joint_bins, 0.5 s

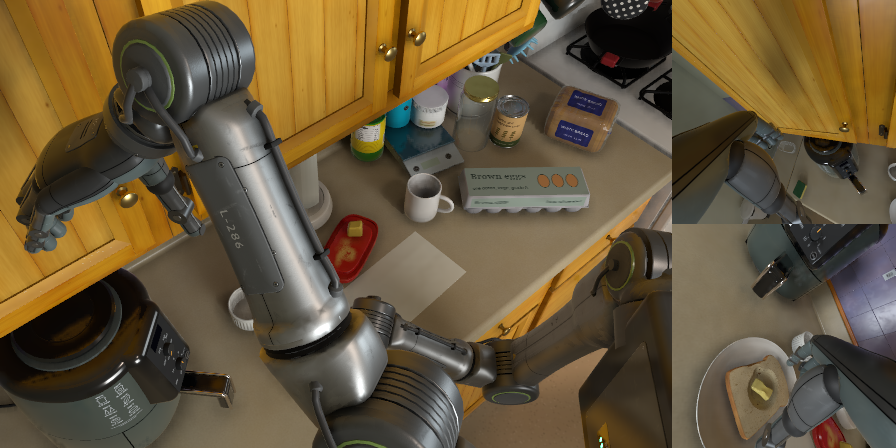R joints 11 5 120 -17 -101 -1, 541 -339 976, -13 -29 -95, 98 -17 -9, 80, tips 19 -11 148, 18 122 148, 8 51 88, -12 48 79, -26 47 71. L joints 119 -1 33 12 -111 33, 709 -123 1640, -2 -1 -100, -100 0 2, 114, tips 18 13 147, 25 -124 148, 5 -125 149, -15 -125 145, -33 -123 122. Torso joints 905. Camera 459 249 2151, 6 -60 -80, -99 -10 0

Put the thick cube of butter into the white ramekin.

133 147 135 139 111 152 147 128 136 128 128 115 129 128 128 128 128 128 128 128 128 128 128 128 127 128 128 128 255 128 128 128 128 128 128 128 128 128 128 128 128 128 128 128 128
